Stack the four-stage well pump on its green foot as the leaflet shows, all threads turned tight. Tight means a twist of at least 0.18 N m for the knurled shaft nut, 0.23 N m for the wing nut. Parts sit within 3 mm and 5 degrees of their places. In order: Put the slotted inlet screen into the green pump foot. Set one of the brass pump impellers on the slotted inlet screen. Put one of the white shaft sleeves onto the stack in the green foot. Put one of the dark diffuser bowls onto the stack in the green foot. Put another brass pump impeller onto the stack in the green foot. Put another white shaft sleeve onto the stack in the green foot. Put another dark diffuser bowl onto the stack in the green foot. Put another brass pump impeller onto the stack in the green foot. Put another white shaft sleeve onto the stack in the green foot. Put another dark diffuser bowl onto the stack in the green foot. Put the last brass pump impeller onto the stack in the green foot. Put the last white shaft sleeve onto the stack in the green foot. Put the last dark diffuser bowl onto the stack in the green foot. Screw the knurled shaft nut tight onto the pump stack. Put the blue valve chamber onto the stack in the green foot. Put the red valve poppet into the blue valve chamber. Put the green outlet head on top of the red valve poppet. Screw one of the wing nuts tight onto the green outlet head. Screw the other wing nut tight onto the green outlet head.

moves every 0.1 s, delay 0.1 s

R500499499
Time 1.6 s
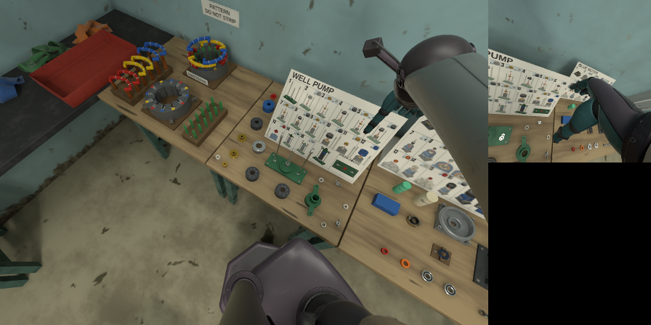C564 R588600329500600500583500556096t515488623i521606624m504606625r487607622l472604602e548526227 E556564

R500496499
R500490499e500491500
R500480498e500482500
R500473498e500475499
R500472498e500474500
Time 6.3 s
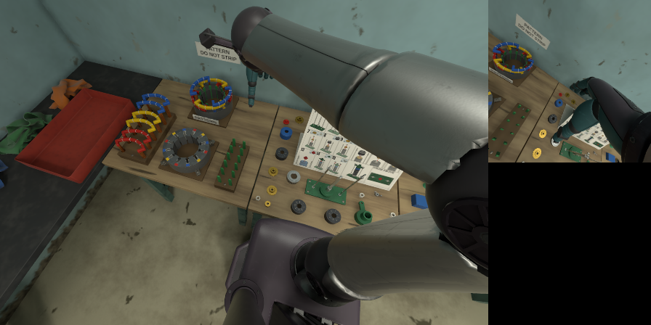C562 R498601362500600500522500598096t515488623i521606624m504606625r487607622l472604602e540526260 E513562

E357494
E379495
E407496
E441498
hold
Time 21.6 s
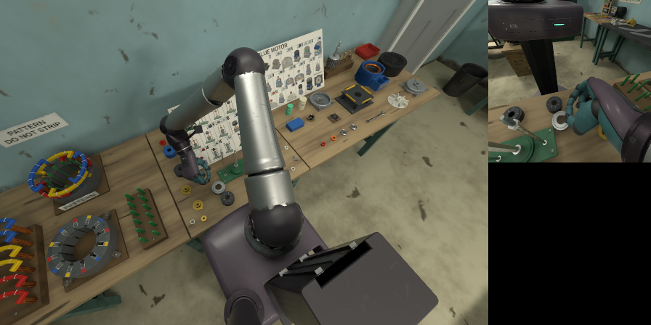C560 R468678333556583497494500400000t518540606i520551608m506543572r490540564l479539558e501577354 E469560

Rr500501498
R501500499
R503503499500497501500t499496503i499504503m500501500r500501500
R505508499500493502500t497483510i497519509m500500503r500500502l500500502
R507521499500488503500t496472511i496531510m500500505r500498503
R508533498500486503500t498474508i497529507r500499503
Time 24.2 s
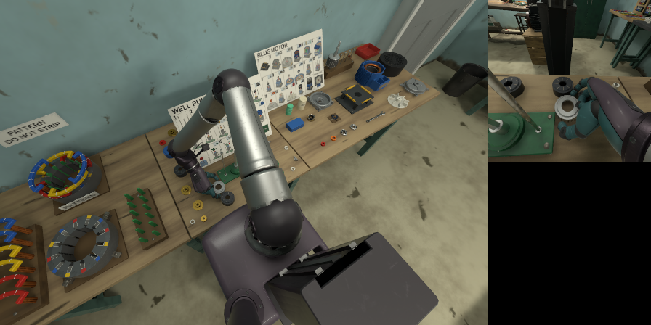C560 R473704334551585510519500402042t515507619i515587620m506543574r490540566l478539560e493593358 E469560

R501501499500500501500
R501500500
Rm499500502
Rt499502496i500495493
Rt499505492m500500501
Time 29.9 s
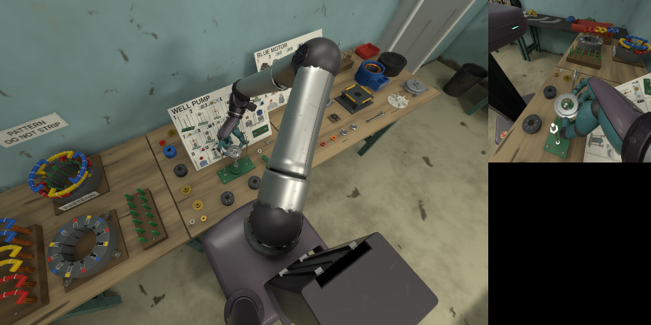C560 R491673359527586456415500448032t515515610i515581613m506545562r490543555l478542551e540569349 E469560

R501553498
R502550497
R501544498
R501534498
R500523499
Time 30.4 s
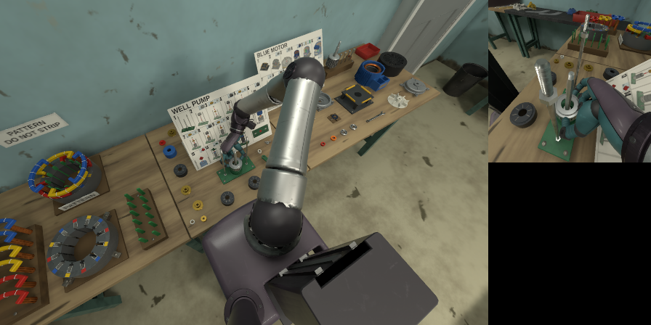C560 R491695358527586456415500448032t515515610i515581613m506545562r490543555l478542551e538584357 E469560

R500512499
R500505499
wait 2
Rt500508499i501492499
Rt500503500i500497500
Rt500499502i500501502
Rt499497505i500503505
Rt499498506i500503507
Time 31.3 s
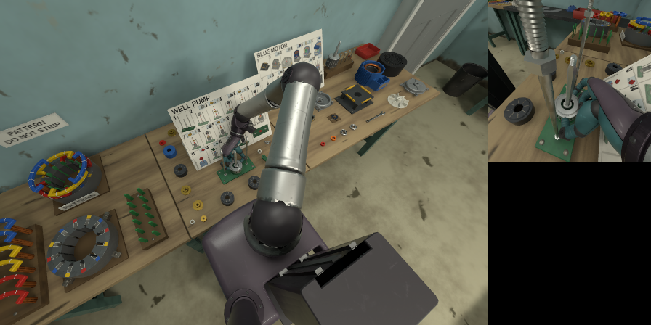C560 R491700358527586456415500448034t516514610i515582614m506545562r490543555l478542551e538589359 E469560

Ri500502505
Rt501500502i500500501
Rt501499502
R500498500t499499501
R497495505t500499501
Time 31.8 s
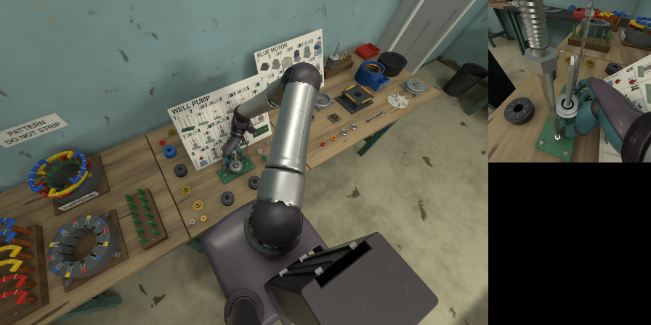C560 R491700358527586456415500448038t516511617i515584619m506545562r490543555l478542551e538589359 E469560

R494492510
R494493509t501498501i500501500m500499504r500498504l500498503
Rt500497501m500498507l500499503
Ri500502500m500499508r500498507l501498505
Rt499498500m500499507r500500504
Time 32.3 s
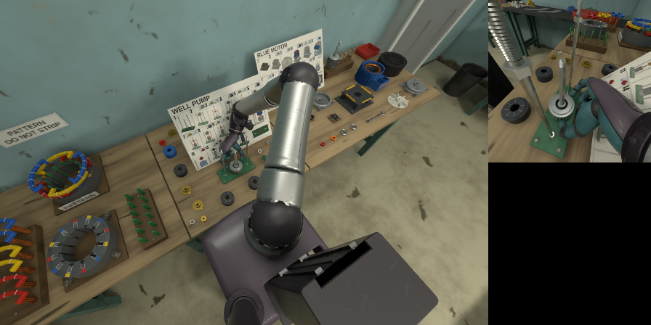C560 R490698361527586456415500448040t516509618i515585619m506543567r490541559l478541553e537589359 E469560

Rm500500505r500500504l500500503
R500497499t499502497i500496494m500500504r500499504l501499504
R500484499t500505492i500495492
R500467499i500496492
R500450499t501504493i501497494e507466485
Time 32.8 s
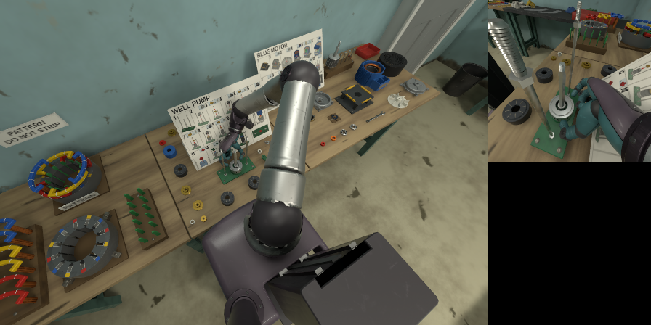C560 R489697361527586456415500448037t515511615i515582614m506543574r490540565l479539559e537588358 E469560

R500440499t500501500i500498499m500500499e507460481
R500435499t500505500i501494499m500500497r500501498l500501498e506459478
R500434499t500501501i500498500m500500499r501500500l500501500
R500434498t501505499i501496498m500500499r500500499l500500499
R498434496t501507499i501494498m500500497r500500497l500500497
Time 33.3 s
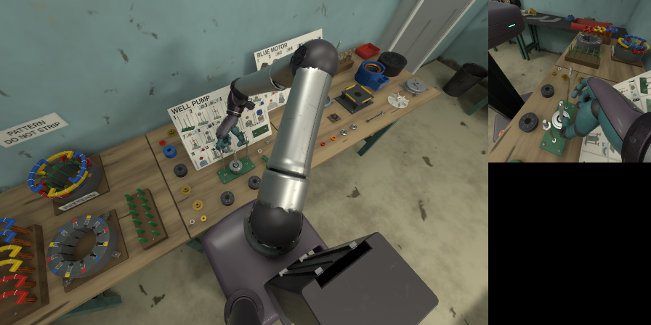C560 R489668361527586457415500448029t515516610i516576609m506543573r490540565l479539559e539570350 E469560

R490439487499497499500t501509497i501493497l501500497
R481448477499493499500t500496498i499505501m500500502r500500502l500500502
R470467465498489499500i499508501r500500502l500499502
R462486456498486499500r500500502l500500502
R458502451498484499500r500500501l500500501
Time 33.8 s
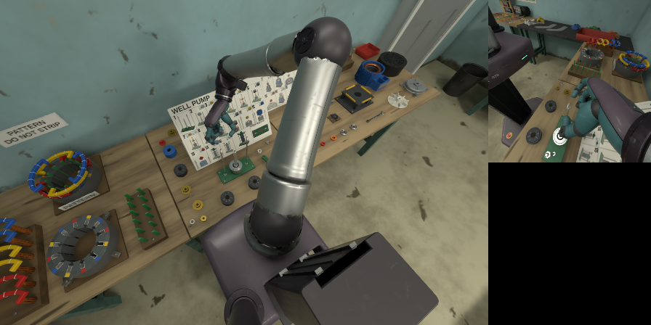C560 R482646353531585458420500440029t516516608i516578608m506543573r490540565l478539559e536555339 E469560

R457509449499484499500
R457512449499484499500
R457514449499484499500
R458518450499485499500
R460524452499485499500
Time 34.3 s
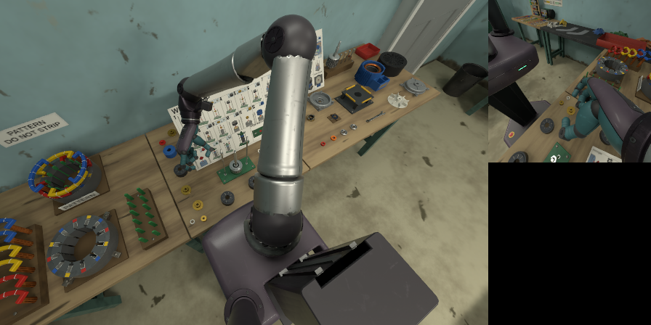C560 R463650331543584466437501422031t516515608i516579608m506543574r490540566l478539560e522556342 E469560

R467535459499488499500
R474546468499490500500
R484555480499494500500
R492561489
R498564496
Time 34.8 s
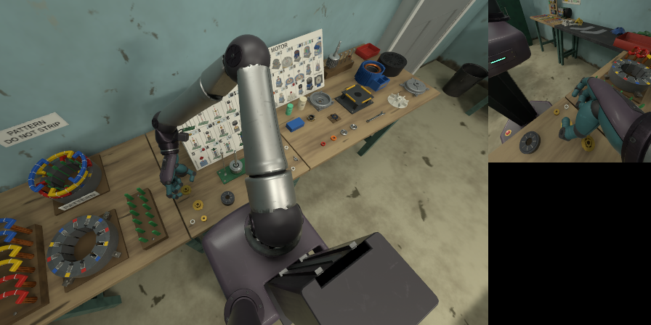C560 R451666317549582472450500413031t516515608i516579608m506543574r490540566l478539560e503568350 E469560

R501564498501500501500
R501559500
R501551500
R501540500
R502529500
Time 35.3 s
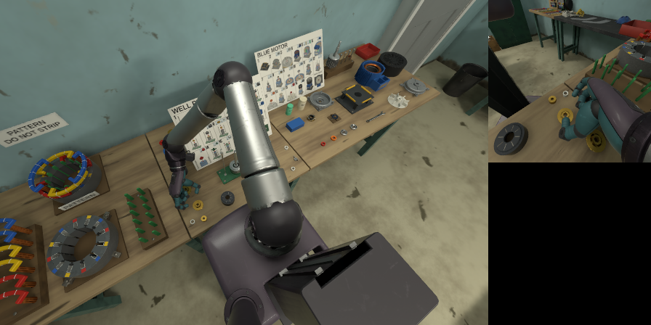C560 R451693316549582472451500413031t516515608i516579608m506543574r490540566l478539560e494587356 E469560

R501516499
hold
hold
R501500500
hold
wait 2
